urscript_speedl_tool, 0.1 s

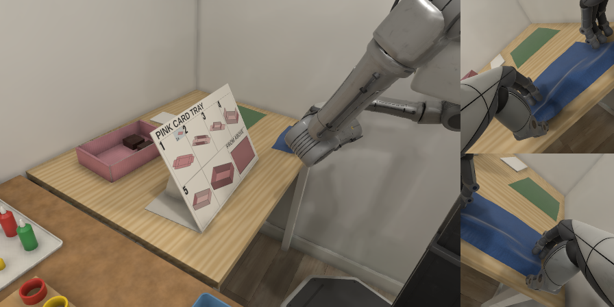R 414 602 1183, -5 100 3, -85 -6 53, 40, tips 14 23 134, 25 79 135, 6 79 135, -11 79 131. L 320 602 1022, -4 100 4, 76 6 -65, 40, tips 14 -23 134, 25 -79 135, 7 -79 135, -12 -79 131. Base. Camera 630, 4 54 84, 100 -7 0

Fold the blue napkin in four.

speedl(in_tool([-0.002, -0.004, 0.029, 0.00, 0.00, 0.00]), a=5) # right
rq_move(157) # right
set_thumb([0.000, 0.000, 0.000]) # right
set_index([0.000, 0.000, 0.000]) # right
set_middle([0.000, 0.000, 0.000]) # right
set_ring([0.000, 0.000, 0.000]) # right
speedl(in_tool([0.007, 0.000, 0.035, 0.00, 0.00, 0.00]), a=5) # left
rq_move(157) # left
set_thumb([0.000, 0.000, 0.000]) # left
set_index([0.000, 0.000, 0.000]) # left
set_middle([0.000, 0.000, 0.000]) # left
set_ring([0.000, 0.000, 0.000]) # left
set_base([0.000, 0.000, 0.00])
